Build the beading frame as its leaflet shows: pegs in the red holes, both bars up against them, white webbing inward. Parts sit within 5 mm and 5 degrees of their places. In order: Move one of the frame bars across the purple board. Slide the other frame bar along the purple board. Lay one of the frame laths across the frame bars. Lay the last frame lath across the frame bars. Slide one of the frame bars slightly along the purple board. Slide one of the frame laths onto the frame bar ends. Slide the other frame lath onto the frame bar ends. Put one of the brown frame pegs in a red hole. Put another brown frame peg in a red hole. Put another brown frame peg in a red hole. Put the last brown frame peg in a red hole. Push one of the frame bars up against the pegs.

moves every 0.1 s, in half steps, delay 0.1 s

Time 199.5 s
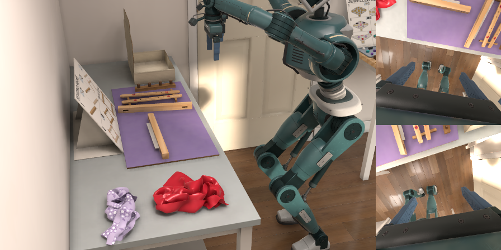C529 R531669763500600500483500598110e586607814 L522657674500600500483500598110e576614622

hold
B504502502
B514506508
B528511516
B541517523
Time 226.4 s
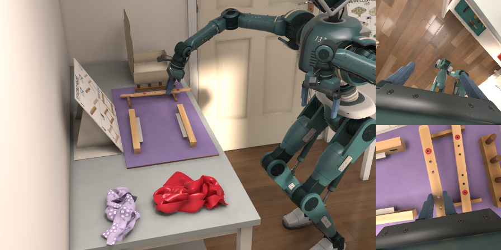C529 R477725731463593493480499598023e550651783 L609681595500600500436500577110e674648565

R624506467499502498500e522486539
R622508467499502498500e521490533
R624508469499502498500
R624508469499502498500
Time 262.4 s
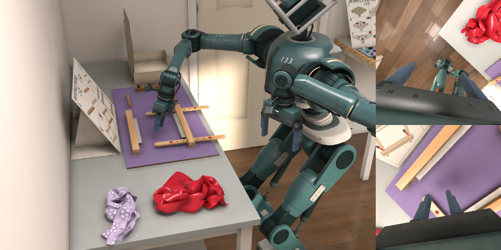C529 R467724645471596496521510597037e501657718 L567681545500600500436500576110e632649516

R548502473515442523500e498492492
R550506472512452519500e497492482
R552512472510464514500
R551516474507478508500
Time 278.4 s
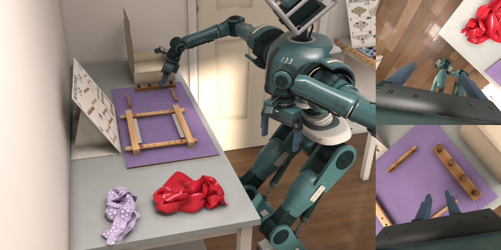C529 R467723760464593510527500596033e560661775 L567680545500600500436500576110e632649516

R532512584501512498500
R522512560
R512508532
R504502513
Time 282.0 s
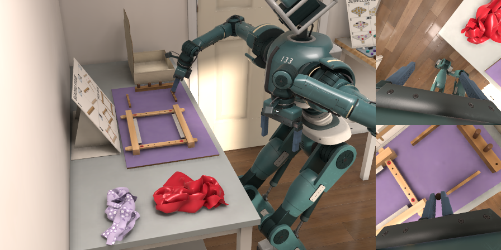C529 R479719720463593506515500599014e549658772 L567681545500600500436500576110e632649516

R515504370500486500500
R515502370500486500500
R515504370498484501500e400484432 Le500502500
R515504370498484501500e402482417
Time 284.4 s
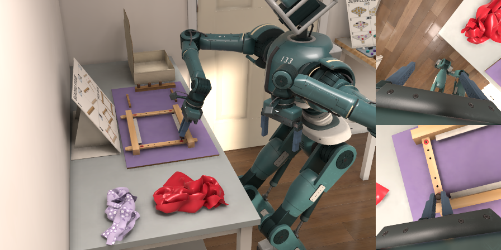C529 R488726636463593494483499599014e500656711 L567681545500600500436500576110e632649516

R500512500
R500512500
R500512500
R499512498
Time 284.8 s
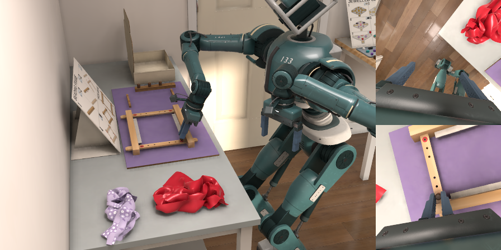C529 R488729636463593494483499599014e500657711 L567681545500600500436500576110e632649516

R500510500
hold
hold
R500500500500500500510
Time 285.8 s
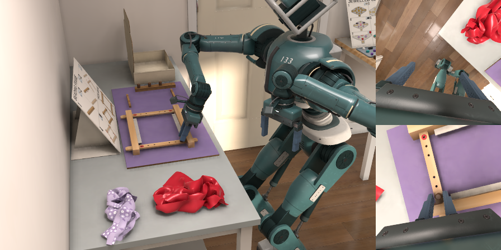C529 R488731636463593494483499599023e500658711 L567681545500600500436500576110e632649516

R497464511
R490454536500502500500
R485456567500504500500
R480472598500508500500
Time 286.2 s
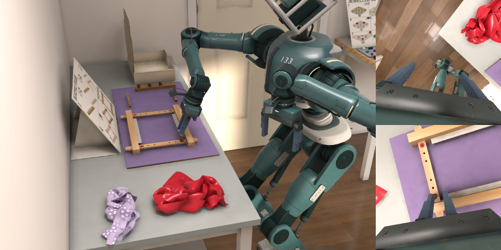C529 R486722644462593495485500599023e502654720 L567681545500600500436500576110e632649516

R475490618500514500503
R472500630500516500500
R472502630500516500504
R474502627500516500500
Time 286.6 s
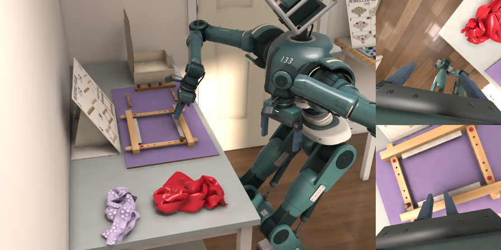C529 R481721671462592498495500600027e513654744 L567681545500600500436500576110e632649516

R472502630502516499500
R472502628502516499500
R472502628500518500500
R472502628500518500500
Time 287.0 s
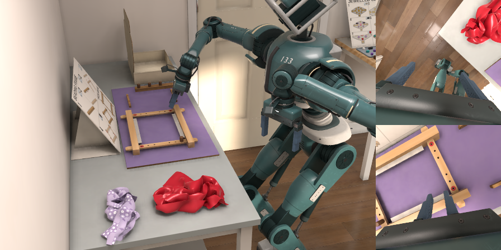C529 R476721695462593502505500600027e526656758 L567681545500600500436500576110e632649516

R472502630500516500504
R472502630502516499500
R472502630502516499500
R470502630500516500500
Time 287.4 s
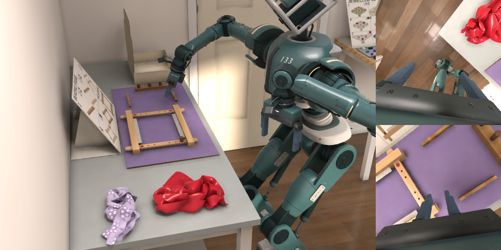C529 R470722726464593507519500598031e546658770 L567681545500600500436500576110e632649516

R472502630500516500500
R472502630501516502500e532508509
R471502626502516501503e523508506
R475506618502514499500e511506501
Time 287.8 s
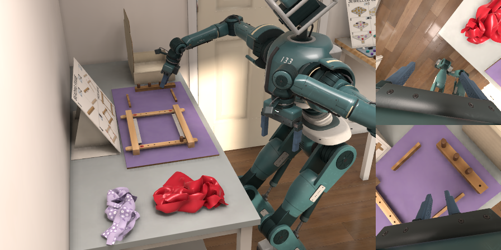C529 R464722754465593511530500595034e553659773 L567681545500600500436500576110e632650516

R479510603500510500500e502500499
R483516580e499502496
R486518558
R493510531502502501500
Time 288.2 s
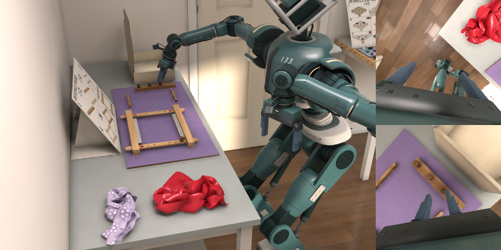C529 R460725772465593512534500594034e553660773 L567681545500600500436500576110e632649516

R497504511
hold
R500500500500500500500
hold
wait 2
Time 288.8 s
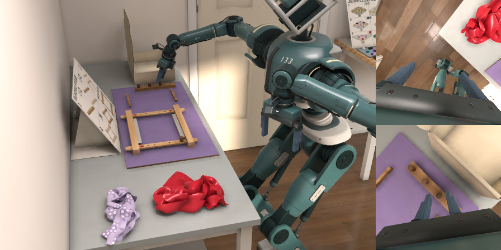C529 R460726774465593513535500594034e553659773 L567681545500600500436500576110e632649516

R500510500
R500520500
R500522500
R499518498
R499512498
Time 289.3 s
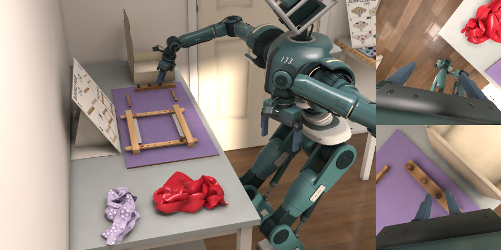C529 R460729774465593514535499594034e552659773 L567681545500600500436500576110e632649516

R500506500500500500475
hold
R500502500
R500502500
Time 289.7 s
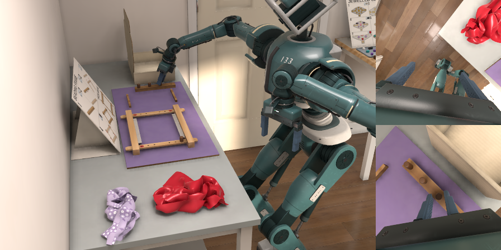C529 R460730773465593513535499594019e551659773 L567681545500600500436500576110e632649516

hold
hold
R500484500
R501466498500500500494
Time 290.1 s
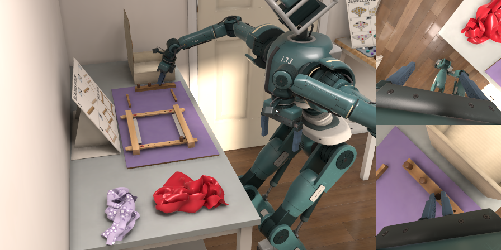C529 R460730773465593514535499594014e552659773 L567681545500600500436500576110e632649516

R499452490
R498454473
R494462439500496500500
R492472406500492500500
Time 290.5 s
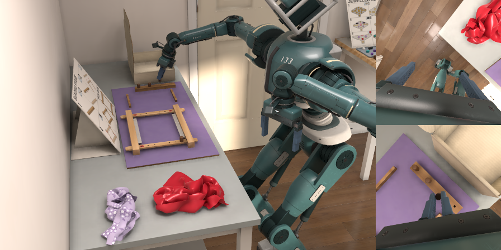C529 R460721769465593513535500594014e552659773 L567681545500600500436500576110e632649516

R491486380500488500500
R492498369500486500500
R490504365499486498500
R490504365498484499500
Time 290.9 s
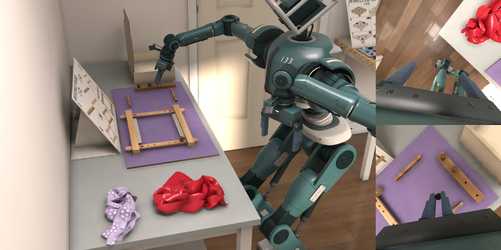C529 R458719747464593511528499596014e546658771 L567681545500600500436500576110e632649516

R492504364498484501500
R492502364500484500500e430484454 Le500502500
R490504365500486500500e425480445
R490502365498486501500
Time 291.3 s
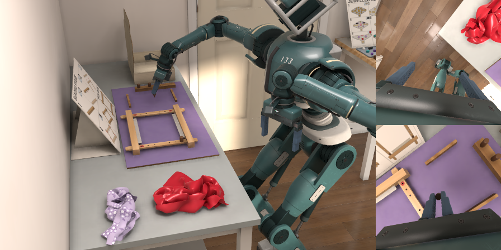C529 R456719715463593507515499599014e528655760 L567680545500600500436500576110e632649516

R493504366500484500500
R491504367500484500500
R491504367498484501500
R490504365498484501500
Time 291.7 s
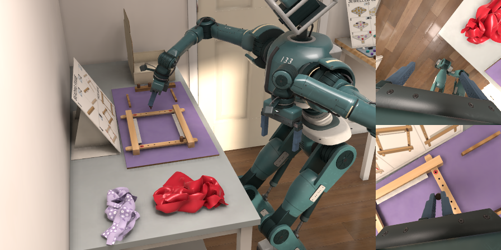C529 R454720689463593503506499600014e516654748 L567681545500600500436500576110e632649516

R490502365500486500500e445496402
R490502365500486500500e451496394
R490502365500484500500e461498391
R492504369498484501500
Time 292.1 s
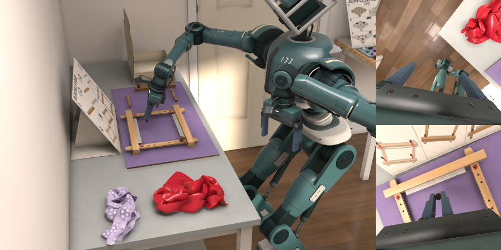C529 R451721657463593498493499600014e502653721 L567681545500600500436500576110e632649516

R491506380498486501500
R493510395498490501500
R494516426501494502500
R495522456501496502500
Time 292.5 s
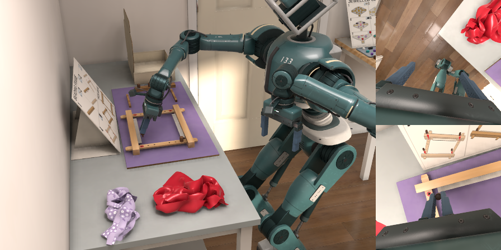C529 R450722634464593495485500599014e499655704 L567681545500600500436500576110e632649516

R498518480
R500508492
hold
hold
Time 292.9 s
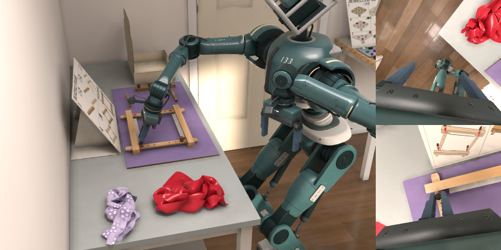C529 R449726628463593494483499599014e499657698 L567681545500600500436500576110e632649516

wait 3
R501502502
R501506502
R501510502
R500510500
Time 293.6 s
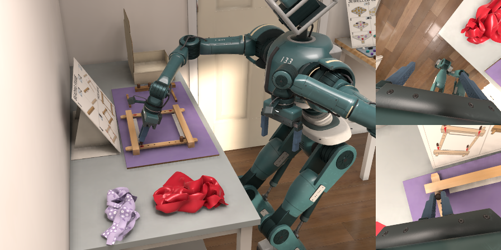C529 R449726628463593494483499599014e499658698 L567681545500600500436500576110e632650516

R500512500
R500512500
R500512500
R500510500
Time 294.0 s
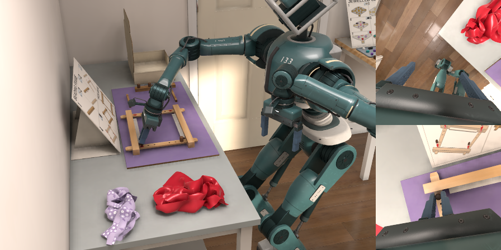C529 R449729628463593494483499599014e499659698 L567681545500600500436500576110e632650516

R500510500
hold
hold
R500500500500500500510
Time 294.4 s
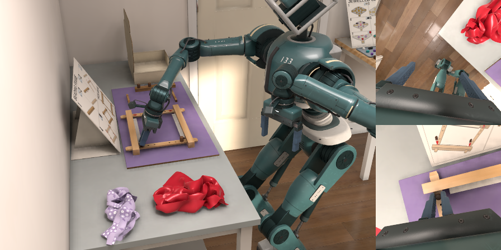C529 R449730628463593494483499599014e499660698 L567681545500600500436500576110e632650516

R500500500500500500509
hold
hold
hold
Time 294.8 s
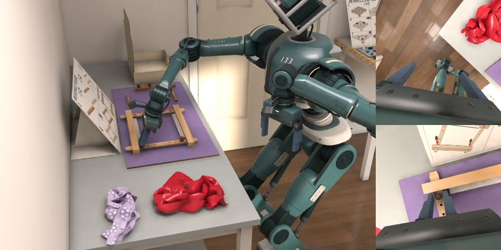C529 R449730628463593494483499599023e499660698 L567681545500600500436500576110e632650516

hold
R499482504
R500464513
R498452540500502500500
R499456571500504500500
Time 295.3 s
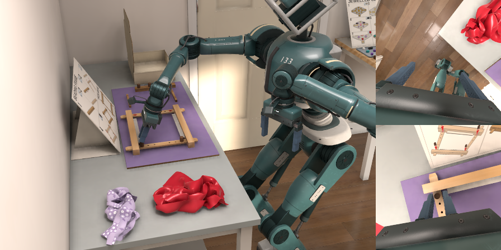C529 R449724632463593495484499599023e499656702 L567681545500600500436500576110e632650516

R496472604500508500500
R497492622500514500503
R496502633499516498500
R497504635499516498500
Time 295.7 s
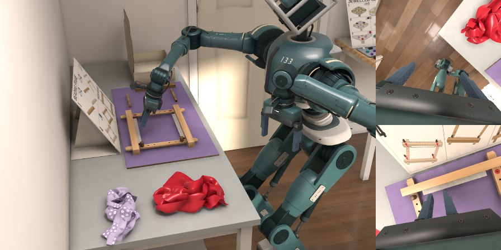C529 R449721653462593497491500600026e501654718 L567681545500600500436500576110e632650516

R497502635500516500500e539496593
R496502633500516500500e546492589
R496502631500516500500e550498583
R496504633502516499504
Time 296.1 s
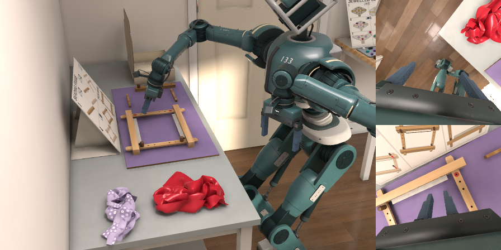C529 R448721685462593501504500600026e513653743 L567681545500600500436500576110e632649516

R497502635502516499500
R497500635500516500500
R496502633500516500500
R496502633502516499500
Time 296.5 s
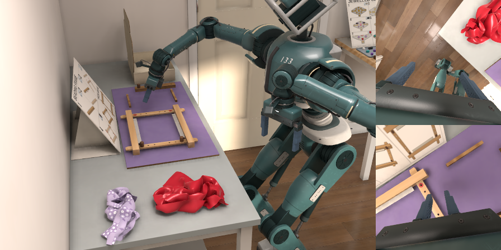C529 R448721711463593505514500599030e522655754 L567681545500600500436500576110e632649516

R497502635502516499500
R496502633500516500503
R495502635500516500500
R496502631500516500500
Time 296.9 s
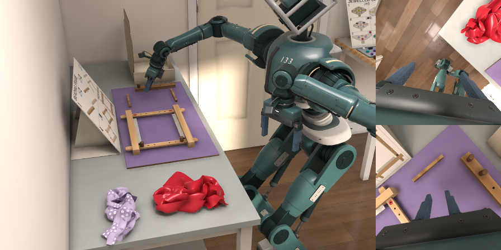C529 R447722739464593509526500597033e533657764 L567681545500600500436500576110e632649516

R497508622500514500500
R497512607502510499500
R496516585502506499500
R498516561
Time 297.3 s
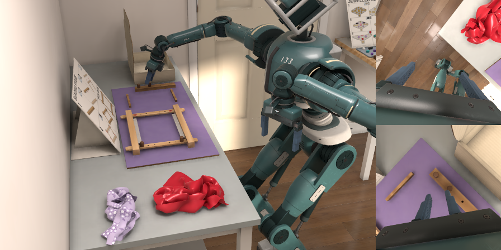C529 R447724764465593513534500594033e539658767 L567681545500600500436500576110e632649516

R500510534
R500506513
hold
hold
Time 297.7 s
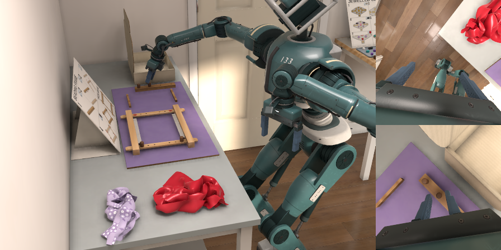C529 R447726770465593513535500594033e539658767 L567681545500600500436500576110e632649516

hold
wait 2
R500508500
R500518500
R500522500
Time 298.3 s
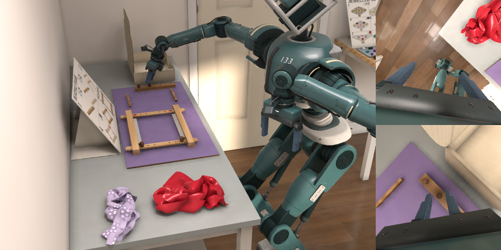C529 R447728770465593513535499594033e539658767 L567681545500600500436500576110e632649516

R500518500
R500510500
R500506500500500500476
R500504500
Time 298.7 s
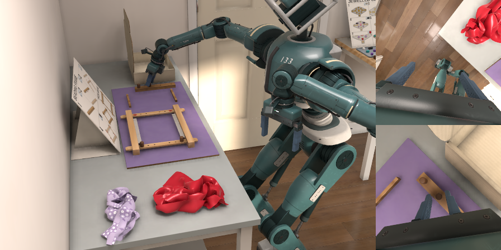C529 R447730770465593513535500594031e538659766 L567681545500600500436500576110e632649516

hold
hold
hold
hold
R500482500
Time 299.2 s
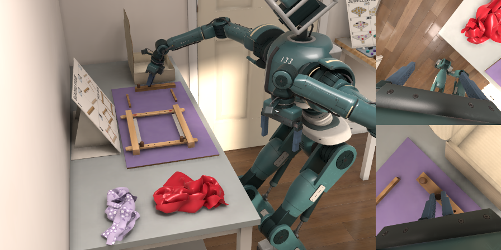C529 R447731770465593513535500594014e538659766 L567681545500600500436500576110e632649516

R499462498
R498452488
R498454471
R491464436500492500500
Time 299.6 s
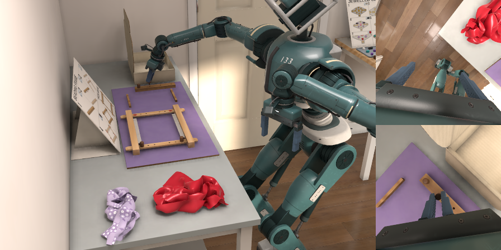C529 R447724769465593513535500594014e539658767 L567681545500600500436500576110e632649516

R486476400500484500500e479488487 Le501500502
R481490374500476500500
R480500366500470500500
R483510361500468500500
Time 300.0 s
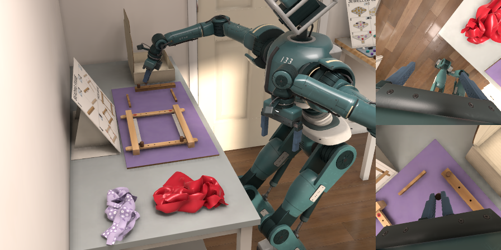C529 R443719747464593509522499598014e533656763 L567681545500600500436500576110e632649516

R483510361498468501500
R482508359498468501500
R481508362500468500500e444492446
R483510376500472500500e445494443
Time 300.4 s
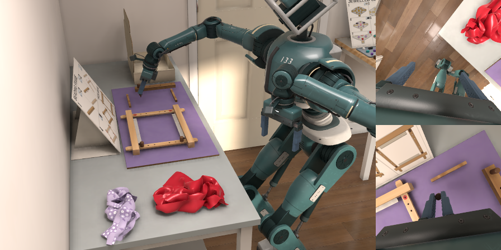C529 R439720721463593501501500600014e524656757 L567681545500600500436500576110e632649516

R486512391500478500500e455498447
R491520421500486500500e466506458
R494524452500492500500e479506471
R496518478
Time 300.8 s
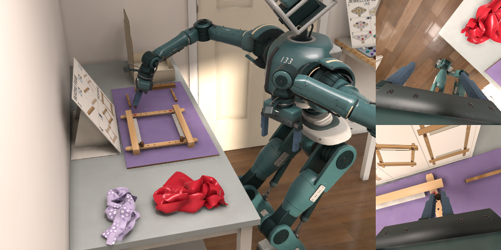C529 R436724696463593495484499599014e513656744 L567681545500600500436500576110e632649516

R500508492
R500502500
hold
hold
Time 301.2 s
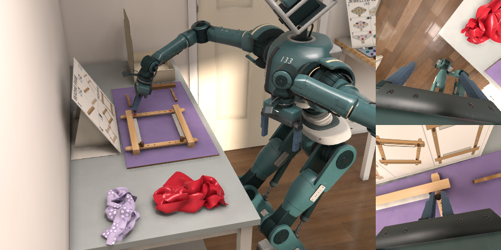C529 R436726695463593494483499599014e513656743 L567681545500600500436500576110e632649516

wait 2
R500502500
R500506500
R500508500
R500510500
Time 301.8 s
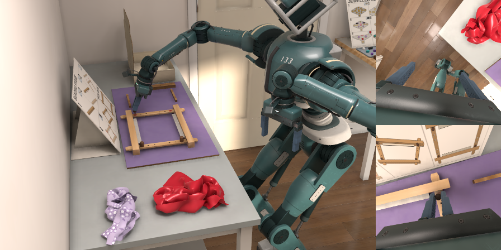C529 R436727695463593494483499599014e513656743 L567681545500600500436500576110e632649516

R500512500
R500512500
R500512500
R500512500
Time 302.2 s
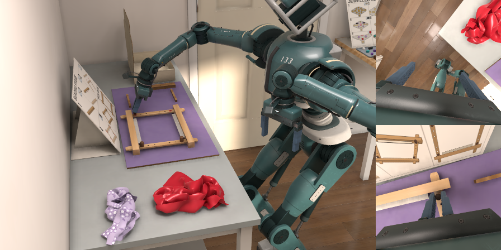C529 R436729695463593494483499599014e512657743 L567681545500600500436500576110e632649516

R500510500
R500506500
hold
hold
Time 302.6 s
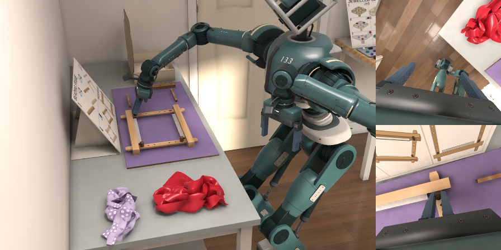C529 R436731695463593494483499599014e512658743 L567681545500600500436500576110e632649516

R499500498500500500510
R499500498500500500509
hold
hold
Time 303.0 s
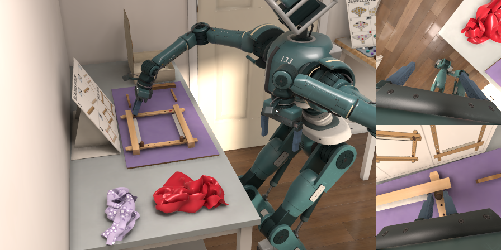C529 R436731694463593494483499599024e512658742 L567681545500600500436500576110e632649516

hold
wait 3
R501480504
R500462515
R498452542500506500500
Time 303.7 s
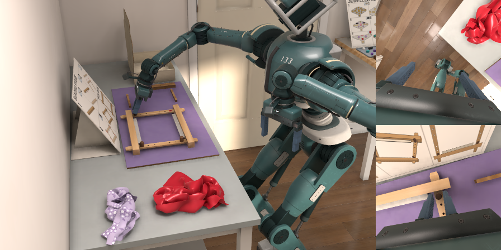C529 R436728695463593494483499599023e512657743 L567681545500600500436500576110e632649516

R495458575500512500503
R493474607500526500500
R493494630500538500505
R494502638500546500500
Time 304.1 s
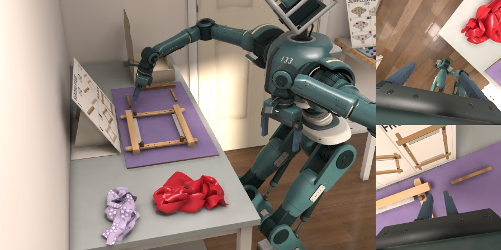C529 R435721713463593499497500600029e518655750 L567681545500600500436500576110e632649516

R494504638500546500503
R494504638500546500500e523500520
R496506637500544500500e517500514
R496508626500538500500e509502508
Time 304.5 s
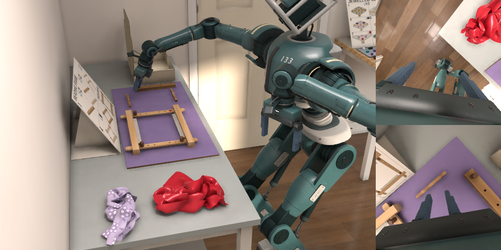C529 R434722746465593513534500594032e525656757 L567681545500600500436500576110e632649516

R496512612500528500500
R494516585502516501500
R497518559502508501503
R498512534
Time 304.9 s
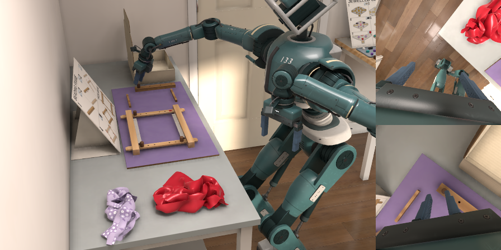C529 R434725764467593518547500588032e525657757 L567681545500600500436500576110e632649516

R498504513500500500500
hold
hold
hold
hold
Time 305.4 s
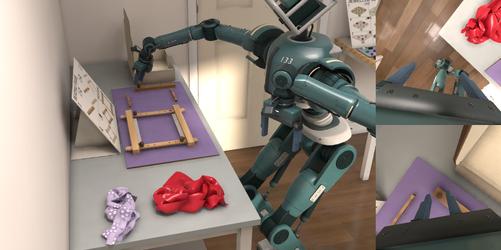C529 R433726767467593518548500588035e525658757 L567681545500600500436500576110e632649516

hold
R500510500
R502518501
R502520501
R500518500
